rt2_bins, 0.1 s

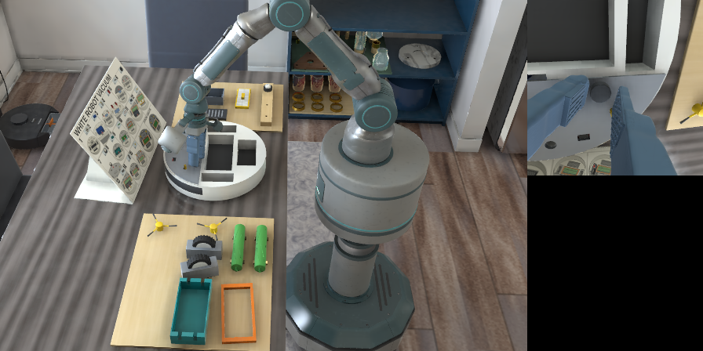R 558 43 854, 5 19 -98, 27 94 20, 31. Base. Camera 337 1475 2103, 0 -74 -67, -100 -2 2

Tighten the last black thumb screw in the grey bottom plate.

0 126 127 128 128 128 171 169 128 128 128
